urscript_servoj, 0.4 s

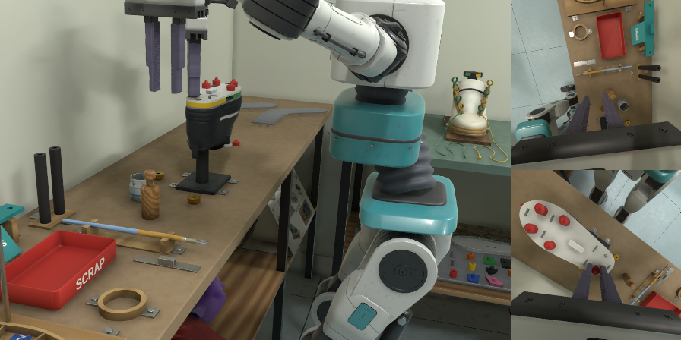R joints 102 -6 -83 65 -81 100 -133, 451 90 235, 0 0 -100, -45 89 0, 19. L joints 130 67 -105 103 110 -108 -53, 396 363 296, 0 0 -100, 100 0 0, 30. Torso joints 346. Base. Camera -19 1282 485, 24 -91 -32, -96 -27 4
servoj([1.7830, -0.1104, -1.4421, 1.1429, -1.4172, 1.7515, -2.3265]) # right
rq_move(216) # right
servoj([2.2746, 1.1708, -1.8365, 1.7968, 1.9279, -1.8834, -0.9284]) # left
rq_move(195) # left
set_torso([0.346])
set_base([0.000, 0.000, 0.0000])

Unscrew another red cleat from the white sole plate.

servoj([1.7827, -0.1119, -1.4410, 1.1399, -1.4190, 1.7522, -2.3695]) # right
rq_move(194) # right
